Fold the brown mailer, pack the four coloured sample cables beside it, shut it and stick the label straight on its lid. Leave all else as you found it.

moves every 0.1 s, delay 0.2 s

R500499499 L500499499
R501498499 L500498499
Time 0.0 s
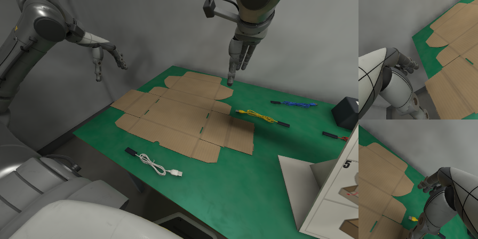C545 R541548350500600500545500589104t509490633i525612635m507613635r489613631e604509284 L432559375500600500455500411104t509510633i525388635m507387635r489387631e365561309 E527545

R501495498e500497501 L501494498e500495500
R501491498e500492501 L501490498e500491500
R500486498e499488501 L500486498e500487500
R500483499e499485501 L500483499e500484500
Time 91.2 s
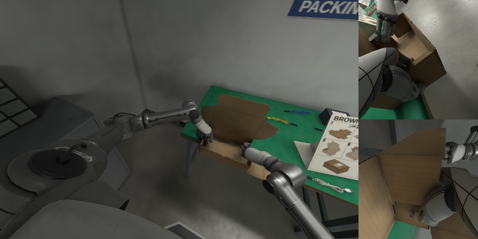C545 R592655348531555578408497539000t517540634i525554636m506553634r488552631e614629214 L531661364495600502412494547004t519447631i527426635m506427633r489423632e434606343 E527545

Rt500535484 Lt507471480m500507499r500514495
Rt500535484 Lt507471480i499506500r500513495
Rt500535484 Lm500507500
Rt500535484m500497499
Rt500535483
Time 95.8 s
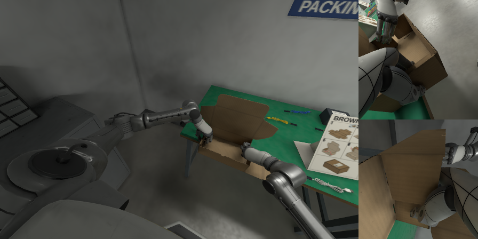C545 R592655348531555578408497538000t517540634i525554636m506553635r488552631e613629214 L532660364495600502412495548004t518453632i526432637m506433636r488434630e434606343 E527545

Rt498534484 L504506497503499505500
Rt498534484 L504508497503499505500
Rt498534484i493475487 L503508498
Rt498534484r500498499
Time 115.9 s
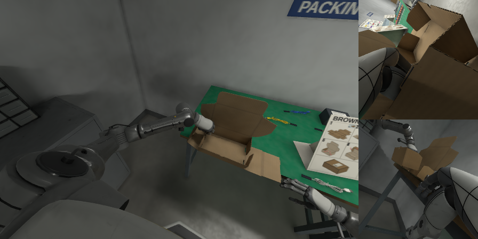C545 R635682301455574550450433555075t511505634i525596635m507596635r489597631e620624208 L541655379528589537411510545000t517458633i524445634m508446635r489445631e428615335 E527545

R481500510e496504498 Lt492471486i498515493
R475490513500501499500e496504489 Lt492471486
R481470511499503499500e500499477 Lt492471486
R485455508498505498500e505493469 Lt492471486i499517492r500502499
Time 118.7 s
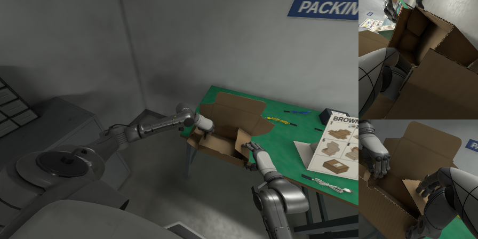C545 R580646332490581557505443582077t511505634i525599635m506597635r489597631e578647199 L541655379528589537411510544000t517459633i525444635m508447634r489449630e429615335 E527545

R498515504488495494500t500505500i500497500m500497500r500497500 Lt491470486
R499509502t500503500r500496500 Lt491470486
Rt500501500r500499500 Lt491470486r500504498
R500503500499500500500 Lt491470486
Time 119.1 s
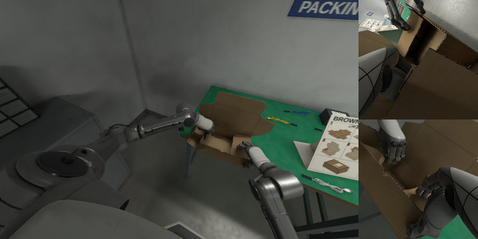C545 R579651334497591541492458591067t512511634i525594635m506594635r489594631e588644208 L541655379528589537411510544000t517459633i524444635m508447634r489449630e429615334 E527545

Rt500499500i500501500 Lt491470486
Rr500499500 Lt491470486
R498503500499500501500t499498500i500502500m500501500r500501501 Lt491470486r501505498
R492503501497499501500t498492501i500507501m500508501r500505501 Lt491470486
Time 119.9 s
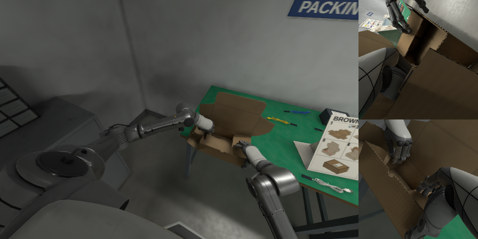C545 R576652335497593537490463592092t510497634i525606636m506605635r489603632e588644211 L541655379528589537411510544000t517459633i524444635m508447634r489449631e429615334 E527545

R504499497495492500500m500505500r499507499 Lt492471486m499510494
R505499498494489499500i500504499m500501500r499506500 Lt491471486i497515493m503506497r500505497
R507498498493486498500m500498500 Lt491471486r500505497
R509498498492483498500m500496500r500497501 Lt491471486i498516492m502507496
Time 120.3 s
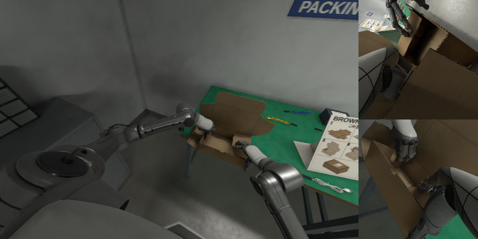C545 R576653334494595530481470593104t509490633i525611635m506617635r489616631e595641213 L541655379528589537411510544000t517459633i524444635m503447634r489450631e429615334 E527545

R510499499493482498500m500495501 Lt491472487i498518491m500510494
R510500500494481499500m500495501r501496500 Lt491471487i497514494
R510500501495481499500m501495501r501497500e530472517 Lt492469486i495507497m499509495
R510500502496481498500 Lt492470486i496510496m498510495
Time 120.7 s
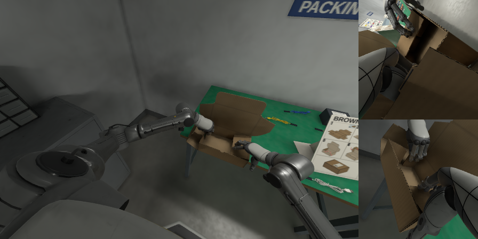C545 R580653333492598518458480588104t509490633i525612635m506615635r488615631e612630218 L541655379528589537411510544000t517460633i528446634m507447634r489449630e428615334 E527545

R509500503496481498500m500495501r500498500 Lt492470486i496512494m499510495
R508500505496481497500 Lt492471487i496514493m502508496
R507501506496481497500m500495501r500499501 Lt492471487m502507497
R507502507497481498500 Lt492471487m500509495
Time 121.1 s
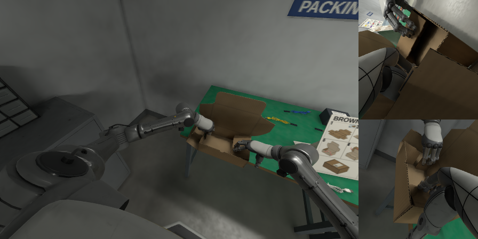C545 R584653334491599511434486574104t509490633i525612635m507614635r489613631e623618226 L541655379528589537411510544000t517459633i526444635m504447635r489449630e428615334 E527545

R506502507498482498500r500501500 Lt492471487
R505502507498483498500 Lt492471487
R503501506498487498500 Lt492471487
Lt492471487
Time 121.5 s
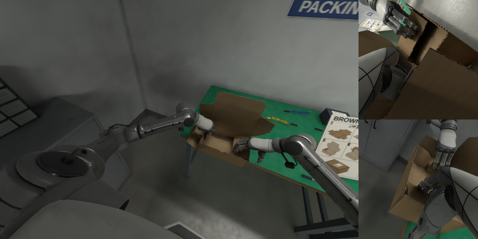C545 R587654337493600505416491553104t509490633i525612635m507611635r489613631e627610236 L541655379528589537411510544000t517459633i526444635m506447635r489449630e428615334 E527545

Rm500499500 Lt492471487r500506496
Lt492471487
Rm500501500 Lt492471487
R501501502500499499500t501505501i500497501m499500500r500497500 Lt492471487
R502501508499497498500t501508501i500493501r500493500 Lt492471487i496514494
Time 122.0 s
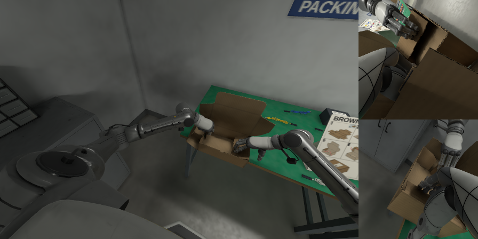C545 R587654338494600503412493546104t509490633i525612635m507611635r489613631e627607241 L541655379528589537411510544000t517459633i526444635m506447635r489449630e428615334 E527545

R503503512498497497500t502511501i500496501m500499500r500490500 Lt492471487
R503505512498498496500t502510500i500502499r500490500 Lt492471487
R503507511499499496500t499503501i499497501m500498500r500499500 Lt492471487
R504509510499500497500t499501501 Lt492471486
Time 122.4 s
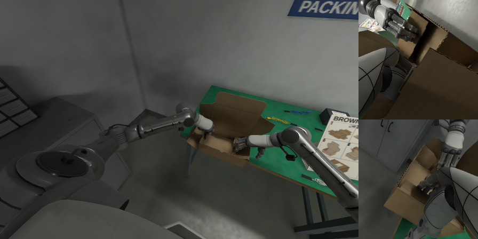C545 R588655341495600502410495543096t510498634i525609636m506611635r489606631e626606246 L541655379528589537411510544000t517459633i527444635m506447635r489449630e428615334 E527545

R504509510499501497500t499503500i500491501m500494500r499498501 Lt492471486
R504508510498501496500t500504499r500498500 Lt492471486
R504506509498500496500t499503499r500499500 Lt492471487i495514493
R505504507499500497500t499502500i499496500m500498500r500499500 Lt492471487
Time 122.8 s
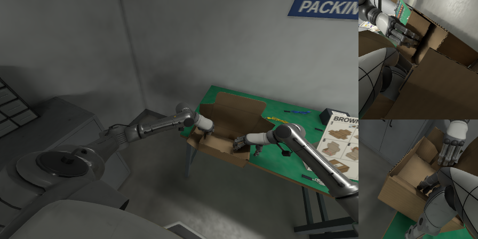C545 R590658346500600500410500543088t511503635i525607636m506608635r489604631e624605251 L541655378528589536411510544000t517459633i527445635m506447635r489449630e428615334 E527545

R504504505500500498500t500503500i499495500m500497500 Lt492471487
R503504505500500498500t500503500i499495500m500497500 Lt492471487
R503503504t499503499i499495500m500497500 Lt492471487
R502501502t500503499i499495500m500497500 Lt492471487
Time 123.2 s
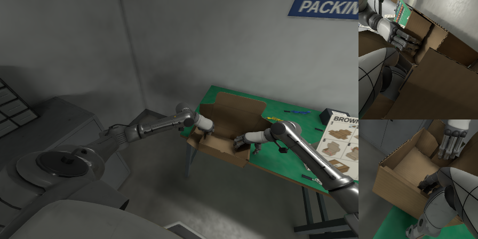C545 R592661349503600498410504542080t511507635i525602636m507604635r489602631e622604256 L541655378528589536411510544000t517459633i527445635m506447635r489449630e428615334 E527545

Rt500504500i499495500m500496500 Lt492471487i495515493
Rt499495500i500497500m500496500r500495500 Lt492471487
Ri500497500 Lt492471487i494514493
Ri500497500m500497500 Lt492470486i493512494m500508496
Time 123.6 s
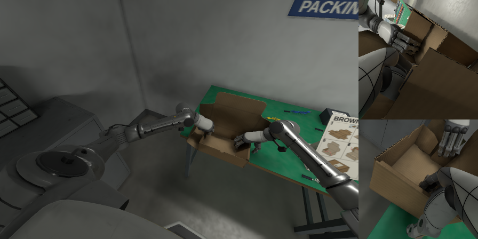C545 R593662350504600497410505542072t512511634i525599635m507600635r489602632e621604257 L541655378528589536411510544000t517459633i527445635m506447635r489449630e428615334 E527545

Lt492470487i494514493
Ri500497500m500497500 Lt492471487i497518491
Ri500497500 Lt492471487m498509495
Ri500497500m500497500 Lt492472487i498519490
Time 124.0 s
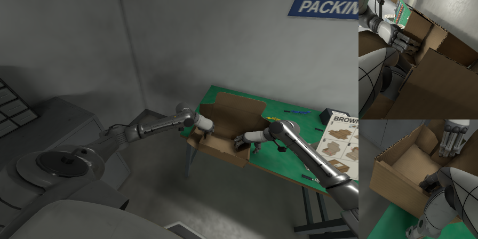C545 R593662350505600498410505543076t511505634i525598635m507598635r489597632e621604257 L541655378528589536411510544000t517459633i523444635m507447635r489449630e428615334 E527545

Rt501507500i500501500m500501500r500493500 Lt492472487m499509495
Rt504522500m500501500r500487500 Lt492471487i497518491m501508496
Rt503522501r499490501 Lt492471487i496516492
Rt505528497i500489500m500488500r500499500 Lt492471487
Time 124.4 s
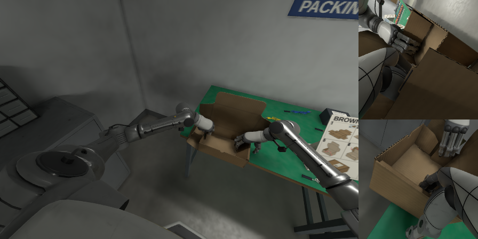C545 R593662350505600498410505543074t511507634i525597635m507597635r489595632e621604257 L541655378528589536411510544000t517459633i525445634m505447635r489449630e428615334 E527545

Rt505527495i502488501m501491501r500488499 Lt492470486i494512494m500508495
Rt505526493i504489501m501488499r499492502 Lt492469486i493509496
Rt505526492i503485499m500486497r499494502 Lt492469486i494512494
Rt505526490i502485498m499486496 Lt492471487i495517492m498509495
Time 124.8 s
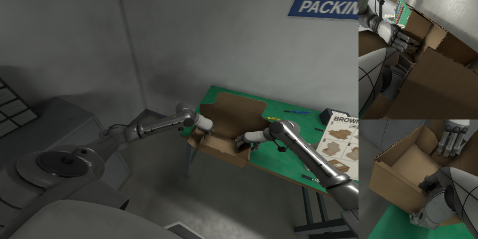C545 R593662350505600498410505542038t516537633i526590636m507590636r488588632e621604257 L541655378528589537411510544000t517460633i528446634m507448635r488449630e428615334 E527545

Rt505526490i501485498m499486496 L499501498t492471487
Ri499485498m498486496r500497500 Lt492470486i493516492
Rm498486496r500496500 Lt492469486i493513493m499507496
Rt505526489m499487495 Lt492468486i492512494
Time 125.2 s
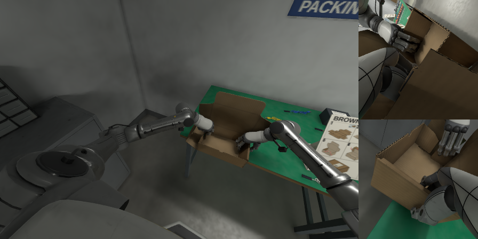C545 R593662350505600498410505543023t518544633i531583636m507582634r488583634e621604257 L541655378528589537411510544000t517460633i529446634m507448634r489450629e428615334 E527545

Lt493468486m500506497
Lt493469486i494515492
Lt492471486i496520489
Rt504519490i499493498m500493497 Lt492471487i497522489m499507496r500502499
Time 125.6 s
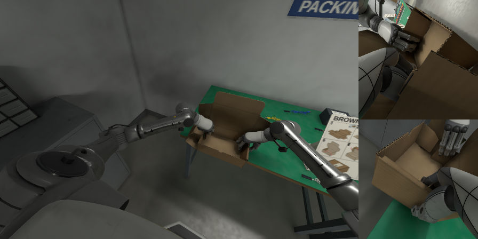C545 R593662350505600497410506543010t519549632i530576635m506575632r488579634e621604257 L541655378528589537411510544000t517459633i524443635m506448635r489451629e428615334 E527545

Rt504521489i498491497m500491496 Lt492471487
Rt505522489i498490498m500490496 Lt492471487
Rt505523488i498490497 Lt492471487
Lt492471487
Lt492471487
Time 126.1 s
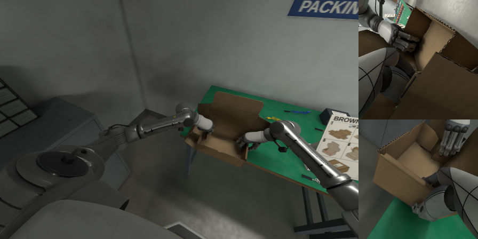C545 R593662350505600497410506543004t519552632i531573634m506572631r488579634e621604257 L541655378528589537411510544000t517459633i524443635m507448635r489452628e428615334 E527545

Lt492471487
Lt492471487
Lt492471487e500494505
Lt492471487e495481514
Lt492471487i496522489e493471521
Lt492470487e494466522
Lt492470487e497465522
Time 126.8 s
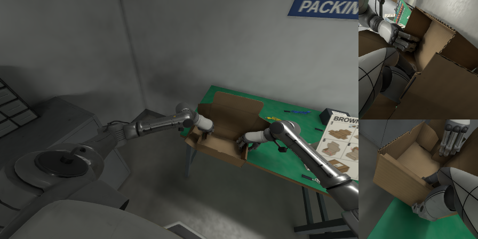C545 R593662350505600497410506543004t519552632i531573634m506572631r488579634e621604257 L541655378528589537411510544000t517459633i524443635m507448635r489452628e426612336 E527545

Lt492470486r501501499e499465521
Lt492470486e502466519
Lt492470486r500501500e503476513
Lt492470486r500499501
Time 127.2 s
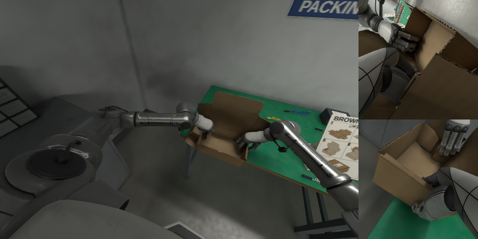C545 R593662350505600497410506543004t519552632i531573634m506572631r488579634e621604257 L541655378527589537411510544000t517459633i524443635m507448635r489452628e424597345 E527545

Lt492470486
Lt492470486r500501499
Lt493470487i496521490m499506497r499500500
Lt497477491i497517492m499504498
Lt497491497i499507497m500502499r500500501
Lt500500499i499500500m501500500r501500500
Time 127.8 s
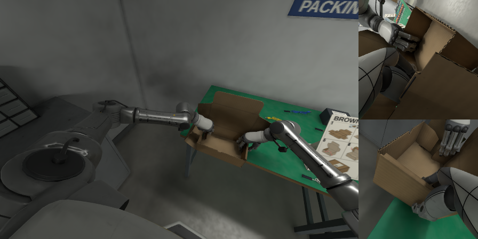C545 R593662350505600497410506543004t519552632i531573634m506572631r488579634e621604257 L541655378528589537411510544000t517459633i524443635m507448635r489451629e424591348 E527545

Lt500499500i498499500m500499500r501499500
L501501497500501500500t500500499i499499500m500499500r500498500
Li499499500m500498500r500498500
Lt500501500i499497500m500497500r500497500
